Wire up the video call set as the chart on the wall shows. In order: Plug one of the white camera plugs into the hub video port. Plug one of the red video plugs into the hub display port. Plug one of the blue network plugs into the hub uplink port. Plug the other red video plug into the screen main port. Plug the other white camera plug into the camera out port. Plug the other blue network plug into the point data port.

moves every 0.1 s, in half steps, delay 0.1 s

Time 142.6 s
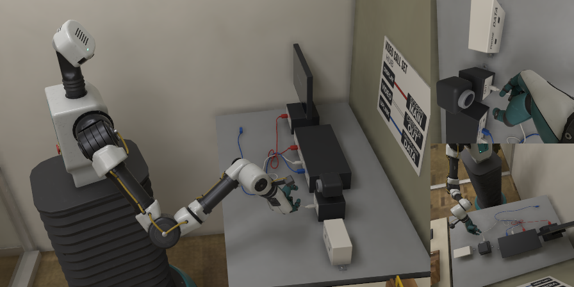C534 R540768555557535575512586450015t515525624i515568625m506543574r490540566l479539560e434757515

B496500517
B493500530
B490501542
B488501552
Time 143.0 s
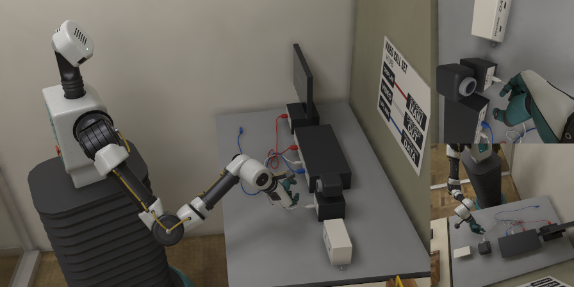C534 R539768565552535578515586451015t515525624i515568625m506543574r490540566l479539560e436757517

B486501561
B484500569
B483500573
B482500577
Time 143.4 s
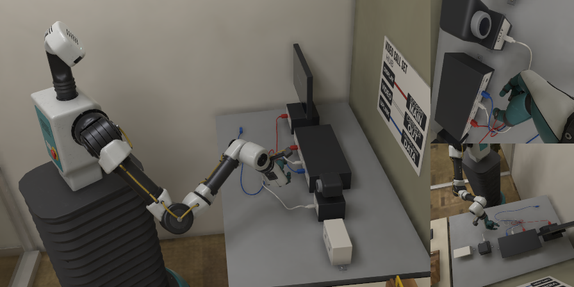C534 R535768595536535586524586455015t515525624i515568625m506543574r490540566l479539560e442757528

B482501578
B482501576
B483500574
B484500569
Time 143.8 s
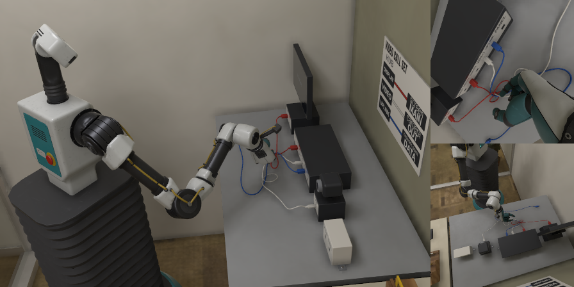C534 R522768630516535592534586462015t515525624i515568625m506543574r490540566l479539560e447757543

B486500560
B488501552
B491501542
B493500530
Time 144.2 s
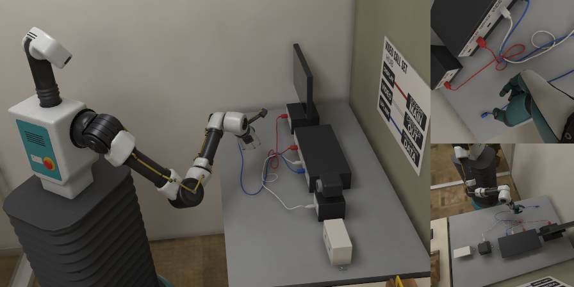C534 R507768653500535594540586468015t515525624i515568625m506543574r490540566l479539560e448757556

B496500517
hold
hold
hold
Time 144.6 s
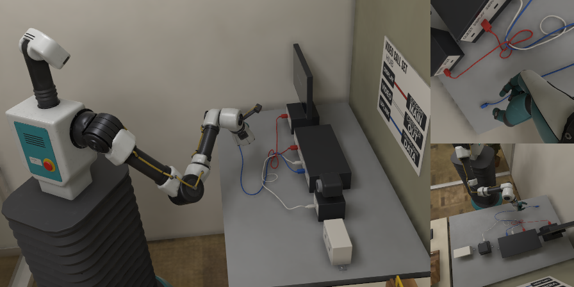C534 R503768658495535594541586470015t515525624i515568625m506543574r490540566l479539560e448757560

hold
R494500508498494492500
R492504521493488483500
R488510537489482472500
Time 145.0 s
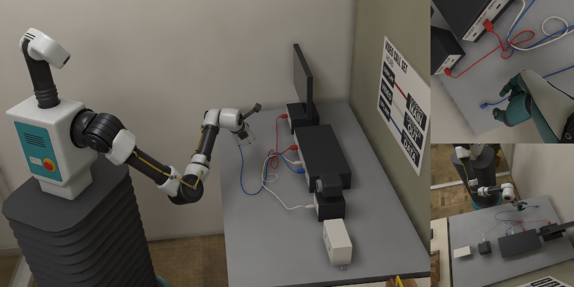C534 R502768660494536593545584470015t515525624i515568625m506543574r490540566l479539560e447757561

R486514548486476462500
R484518557482472455500
R484520562481470452500
R482522562480468450500
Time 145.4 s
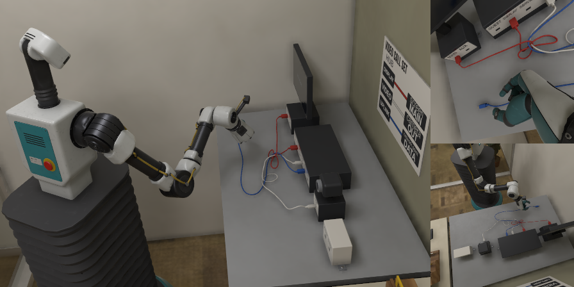C534 R500773670489549587571565473015t515525624i515568625m506543574r490540566l479539560e438762575

R481522560480468450500
R481520560482468449500
R481520560483468451500
R480520558483470453500
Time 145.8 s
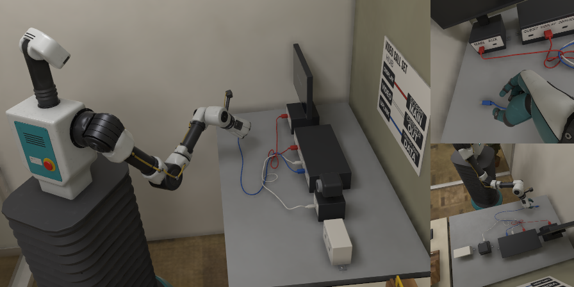C534 R496778683490564576594531487015t515525624i515568625m506543574r490540566l479539560e427764589

R483516553485474459500
R485512540487480466500
R490508528492486475500
R493502513496492489500
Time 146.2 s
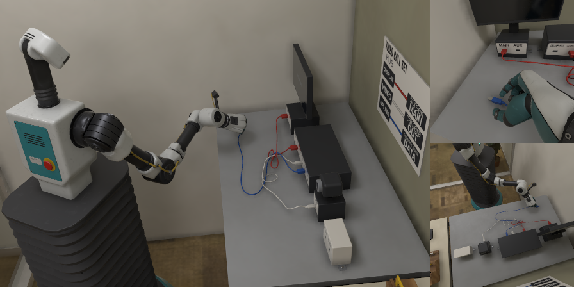C534 R494783693496574567600503503015t515525624i515568625m506543574r490540566l479539560e421762597

R497498503
hold
hold
R501502502500504500500
R506508505500506500500
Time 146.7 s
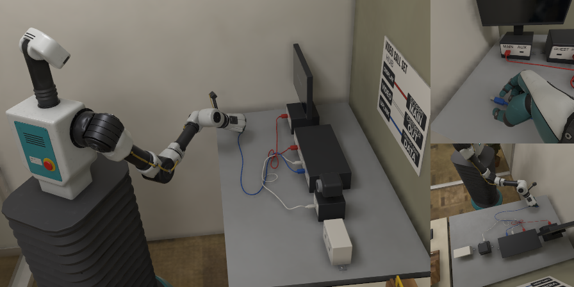C534 R493783694496574567600500505015t515525624i515568625m506543574r490540566l479539560e420762598

R511514507502508499500
R513518508502508499500
R511520507499506498500
R508520506499504498500
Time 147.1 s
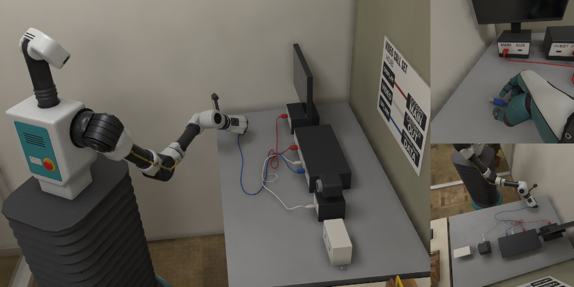C534 R496787695500574567600500500015t515525624i515568625m506543574r490540566l479539560e420761600

R505520503
R503514501
R502508499
R500504500
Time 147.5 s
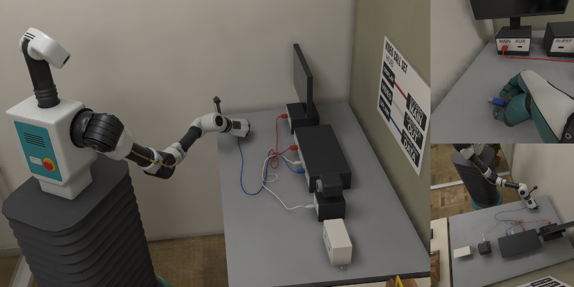C534 R498792696501574567600500498015t515525624i515568625m506543574r490540566l479539560e421760602

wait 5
R496500499
Rt499500500
hold
Rt498499500
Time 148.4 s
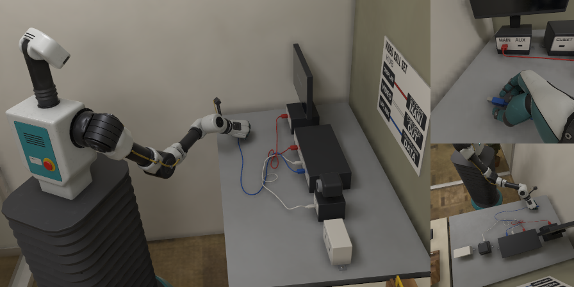C534 R498793696502574567600500498015t516526624i515568625m506543574r490540566l479539560e421759602

hold
Rt499504500i500496500
hold
Ri500495500
Rt499504500i500495500
Rt499504500i500495500
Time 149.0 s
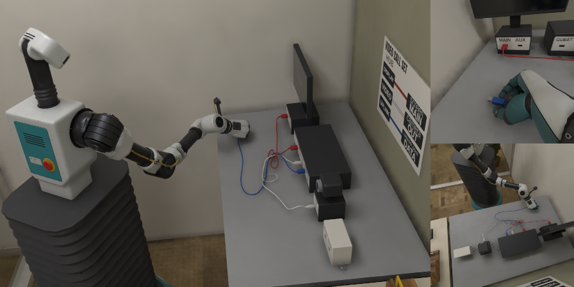C534 R498793696502574567600500498009t516529624i516564626m506543574r490540566l479539560e421759602

Rt499504500i500495500
Rt498504500i500495500
Rt499504500i501494500
Rt499503500i500498500
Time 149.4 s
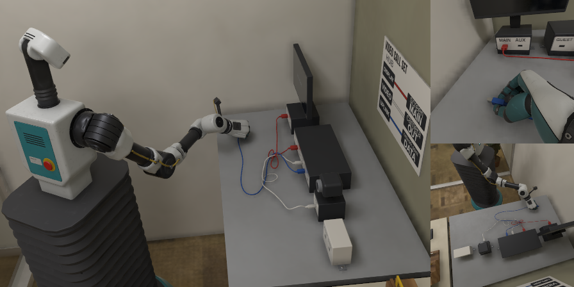C534 R498793696502574567600500498003t516533625i516559626m506543574r490540566l479539560e421759602

Rt499504498i501495498r500500499l500500499
Rt499508497i501492497m500500497r500500497l501500497
hold
Ri501492498m500500497r500500497l501500497
Rm500500497r500500497
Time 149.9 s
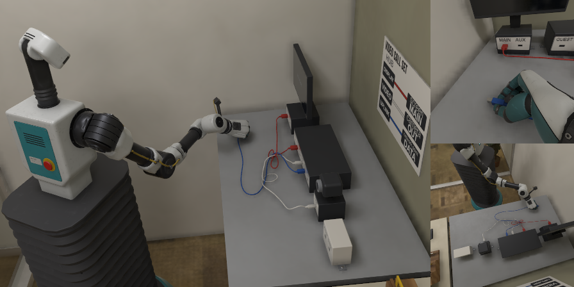C534 R498793696502574567600500498002t516534624i516557626m506544572r490540563l479539557e421759602

Rm500500497l500500498
Rm500500497r500500497l500500498
hold
R497496499m500500497r499501498l500501498
R497490499
R497480499t500507499i501494498m500501498l500501499
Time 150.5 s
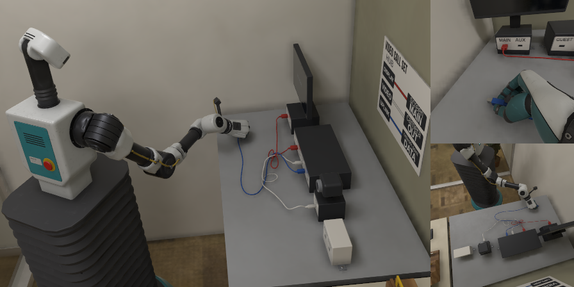C534 R498793696502574567600500498002t516534624i516557626m506544567r490540559l479539553e421759602

R497466499t501505499i501495498r500501500l500501500
R496454495503502503500m500500501r500501501l500500501
R492448488504504507500m500499502
R487448473508506512500m500499502r500500501l501500501
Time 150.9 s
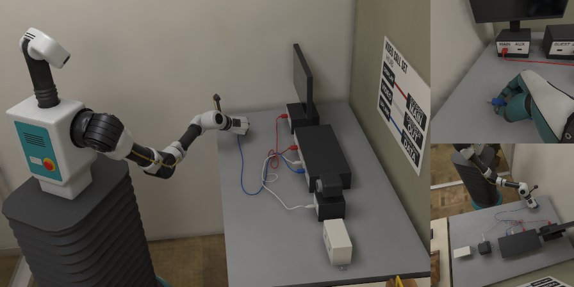C534 R498787696501574567600501497003t516533625i516557626m506545565r490541559l478541553e421760601

R480452456515510521500
R478462442522512529500
R478470436525514534500
R480480437526514538500t501506498
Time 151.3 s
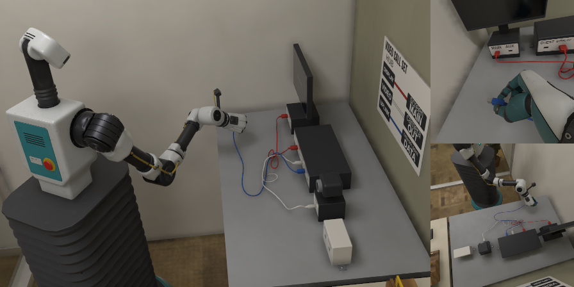C534 R494778688496566575598516491002t516533625i516558626m506544567r490541560l479541554e421764594

R485484438524514538500t501507498i501494498
R490486442524512538500t501508498i501493498m500500499
R494490447522512537500i501492498r500501499l500500499
R497494457518510532500m500501498r500501498
